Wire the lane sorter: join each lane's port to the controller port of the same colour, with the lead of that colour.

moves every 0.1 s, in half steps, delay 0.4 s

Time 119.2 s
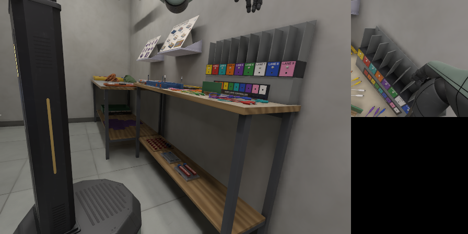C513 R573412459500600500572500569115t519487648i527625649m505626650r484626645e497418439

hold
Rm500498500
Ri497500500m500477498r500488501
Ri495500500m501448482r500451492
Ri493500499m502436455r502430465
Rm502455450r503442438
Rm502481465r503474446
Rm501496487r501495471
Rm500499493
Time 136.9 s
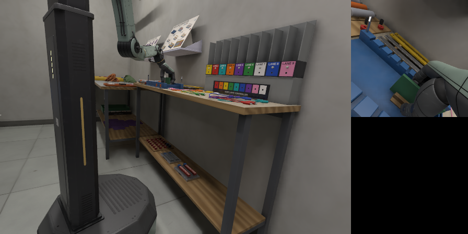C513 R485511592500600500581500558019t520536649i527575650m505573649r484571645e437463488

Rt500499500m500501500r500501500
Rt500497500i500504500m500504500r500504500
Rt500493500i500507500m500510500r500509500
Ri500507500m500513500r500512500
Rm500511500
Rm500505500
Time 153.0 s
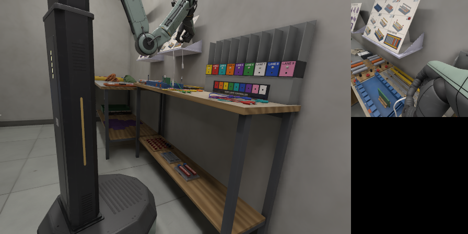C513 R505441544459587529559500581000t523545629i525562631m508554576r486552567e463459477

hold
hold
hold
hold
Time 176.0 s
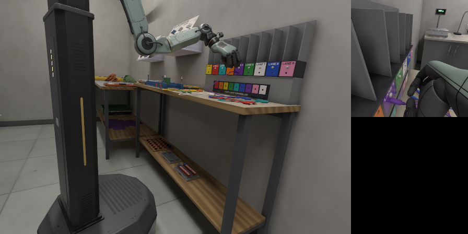C513 R580479486548585523543500410000t519542629i524569632m508553577r487551568e458462472

R470560438498494501500m499500503
R475574452m499500502
R479578461498498501500m500500501r500500501
R480572467498496501500
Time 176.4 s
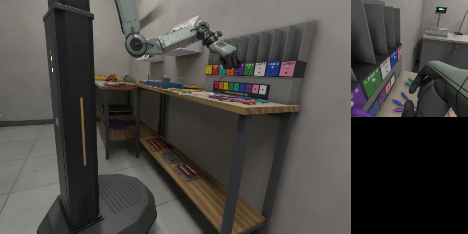C513 R573485468545586524547500412007t522537629i524575631m508553587r487548578e448464465

R482558476
R485542481500498500500
R493522490
hold
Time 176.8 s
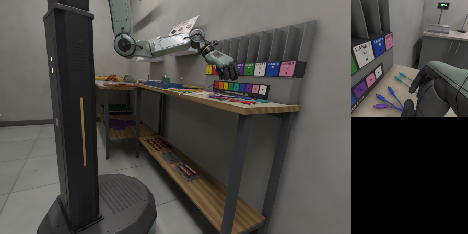C513 R568501457543586525550500413007t522538629i524575631m508552589r487549580e439466463

hold
R500498500
Rt495497508i503492502
Rt495511508
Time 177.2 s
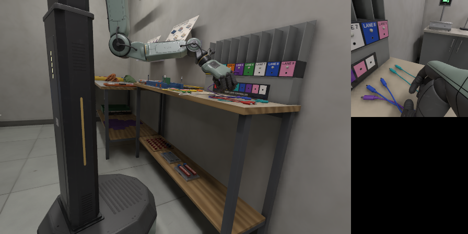C513 R565509454543586526551501414007t522538629i524575631m508552589r487549580e436466463

Rt496512507i503492502
Rt498509504i501492501
Rt499501505i501492501
Rt499498505i500493501
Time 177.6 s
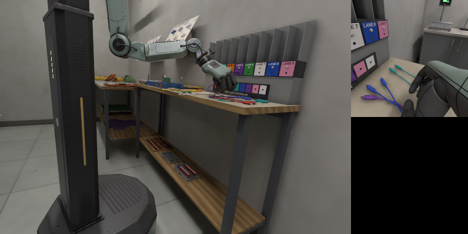C513 R565509454543586526551500414006t519537633i525571632m508552589r487549580e436466463

Rt499497504i500497502
Rt499497503i500501503
Rt499497502i500503504
Rt499497502i500503504
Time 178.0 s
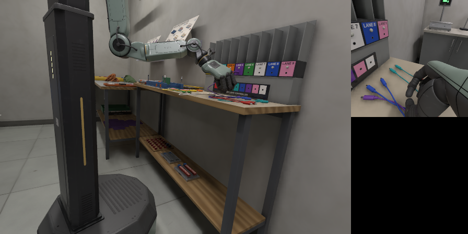C513 R566509454543587526551500414000t516546641i528561634m508552589r487549580e436466463

Ri500503504
Rt499497502i500503504
Rt499496503i500504504
Rt510493503i500495501
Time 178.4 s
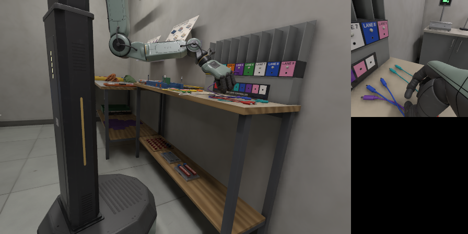C513 R566509454543587526551500414000t515542645i527562639m508552589r487549580e436466463

Ri500511505
Ri500513505
Ri499515505
Ri500507502
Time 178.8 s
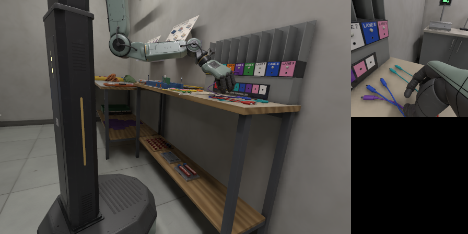C513 R566509454543586526551500414002t516537648i527565644m508552589r487549580e436466463

hold
hold
hold
hold
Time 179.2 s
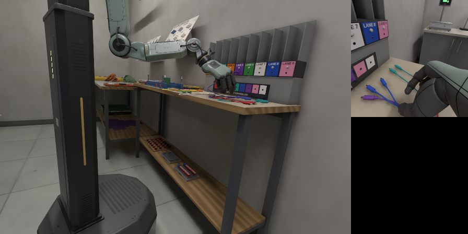C513 R566509454543586526551500414013t524534649i527579649m508552589r487549580e436466463

hold
R518498509498504501500
R541496521499510503500
R558496529501512504500
R567496532499514506500
R570494532499516506500
R567494532499514506500
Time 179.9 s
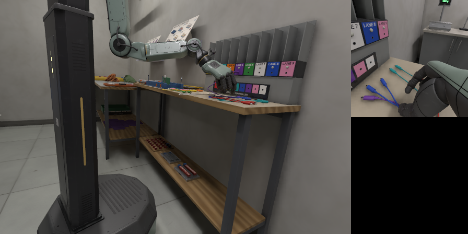C513 R567508455543587525550500414013t524534649i527580649m508552589r487549580e438466463

R559496527501514504500
R550502524501512504500
R533518516
R519530511501502502500
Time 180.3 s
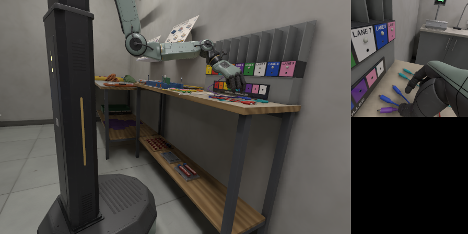C513 R583508462542589520539502408013t524534649i527580649m508552589r487549580e461461467

R508532504500502500500
R503524501
R498516501
hold
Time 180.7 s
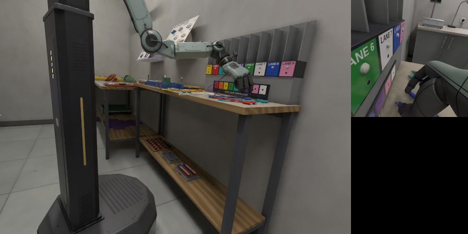C513 R593510467541590517533503406013t524534649i527580649m508552589r487549580e472457470

hold
Rt499499501
Rt500498501i500492501
Rt501507500
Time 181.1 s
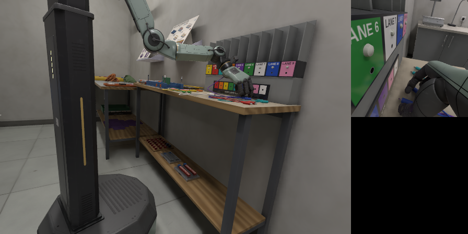C513 R594514467541590517532503405013t525534649i527580649m508552589r487549580e472456470

Rt501513500i500491500
Rt500519498i500489498
Rt497519497i500491498
Rt494513497i499491498
Rt493507496i499487496
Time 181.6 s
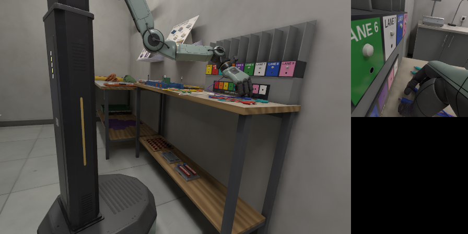C513 R593514467541590517532503405007t526537649i528573651m508552589r487549580e472456470

Rt492498497i499486496
Rt493489497
Rt497490497i499489496
Rt500491499
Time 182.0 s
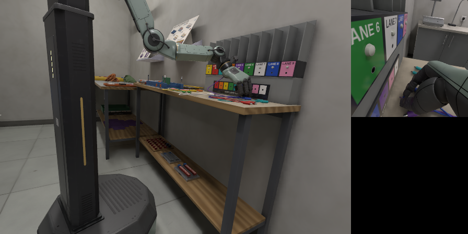C513 R594514467542589517532503405000t525547650i527569651m508552589r487549580e472456470

Rt503497502i500495498
Rt503501503i500497499
Ri500498499
Rt502502500
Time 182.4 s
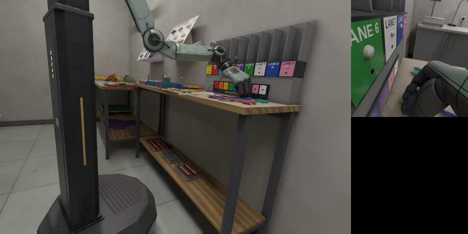C513 R594514467541589517532503405000t520536646i527558647m508552589r487549580e472456470

hold
Rt501501500i500499500
hold
Rt500501500
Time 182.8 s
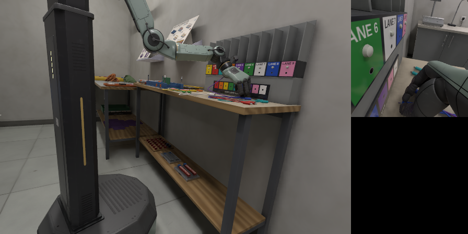C513 R593514467541590517532503405000t522536649i527556647m508552589r487549580e472456470

R500500500
R499488498i500500499
R498476497
R495468496t496500500i500498499
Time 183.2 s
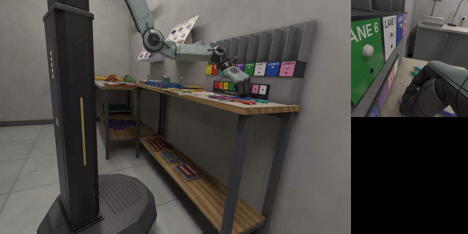C513 R593514467541590517532503405000t522536649i527557647m508552589r487549580e472456470

R494474499t490501500
R497488499t489501499
hold
hold
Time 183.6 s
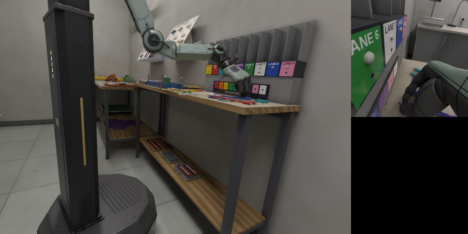C513 R593510467541590517532503405000t522536649i527556646m508552589r487549580e471457470

hold
R504500502500496500500t503492502i499517504
R505502504500492500500t507483499i493540498
R508502504497490499500t509483491i494535489
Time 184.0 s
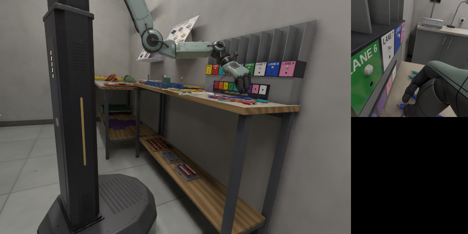C513 R593508467541590517532503405000t511537648i527554646m508552589r487549580e471457470

R508504504497490499500t508493481i497518482
R508504504499492498500t504498482i500500487
R506502506499492498500t502502489i501494494
R506502506500490500500t501505497i501491499
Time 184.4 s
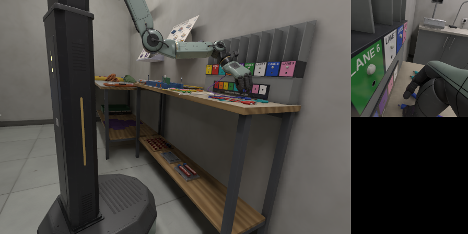C513 R594508467540590518536503407021t516526648i524581646m508552589r487549580e471457470

R506504506500490500500t501508499i501495500
R508502504499492498500t500510500i500495500
R507502503499492498500t500504500i500499500
R504502502t500502499i501493498m500500498r500500498
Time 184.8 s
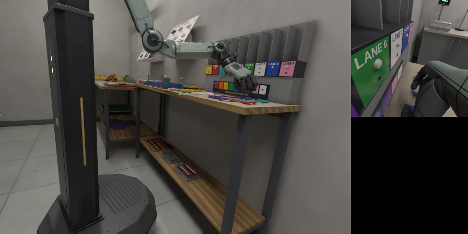C513 R595509468540590519542501409026t522524629i522585630m508552589r487549580e471457469

Rt500496500i500499500m499500500r500499500
Rt500499500i500498501m500500501r500500501
Rt500503500r500500501
hold
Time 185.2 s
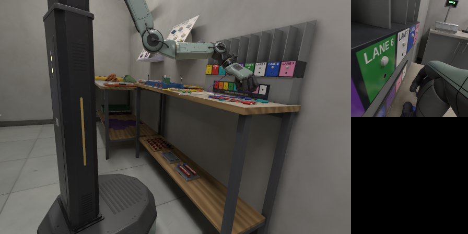C513 R597510469539590521548500412014t522533629i523580630m508552589r487549580e472457469

R500502500t500504499i501495498m500500499r500500499
R504512502498500501500t500501500i500500499m499500500r500500499
R508524504498500504500t500501500i500501500r500500501
R507532503r500500501
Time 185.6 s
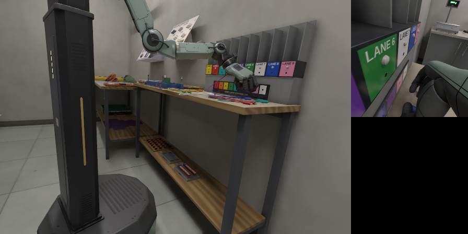C513 R597510469539590521548500412012t522533629i523577631m508552590r487548580e472457469

R504532502
R497526499m501500500
R492518498
R485512496
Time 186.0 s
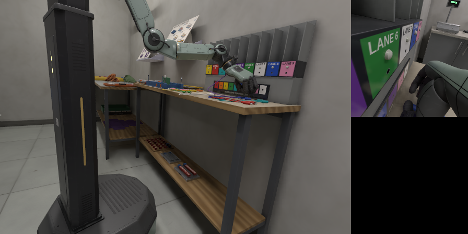C513 R598514470537591521548500412009t522536628i524576630m507552590r487548580e474456470

R482510495
Rt500500501r500500499
R496504498
hold
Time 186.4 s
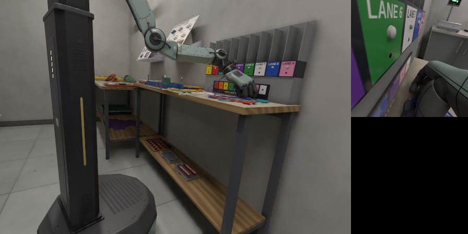C513 R597518470537591520548500412009t523536628i524577630m508552590r487548580e473456470

Rm499501500
hold
Rt499502500i500498500
Rt499505500i500495500
